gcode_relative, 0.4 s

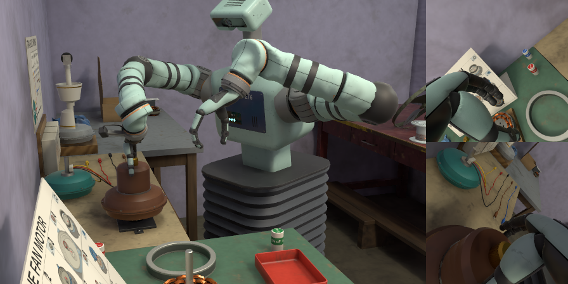R 497 -46 157, 0 0 -100, -55 -84 0, 81, tips 14 -18 100, 18 96 101, 3 93 103. L 499 272 288, 0 0 -100, -97 26 0, 46, tips 13 -10 105, 20 -68 105, 5 -69 105. Base. Camera 1165 979 527, -67 -70 -24, -72 69 0

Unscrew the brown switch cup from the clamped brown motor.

T1 G91 G1 X-0.2 Y0.8 Z1.0 A0.0 B-0.5 C-5.0 S67.2
T1 M100 (thumb) -2.2 14.9 3.8
T1 M100 (index) -0.1 -9.5 3.1
T1 M100 (middle) 0.0 -1.9 -0.1
T2 G91 G1 X-1.1 Y1.1 Z0.3 A0.0 B0.0 C0.0 S46.7
M100 (base) 0.3 -0.3 0.0
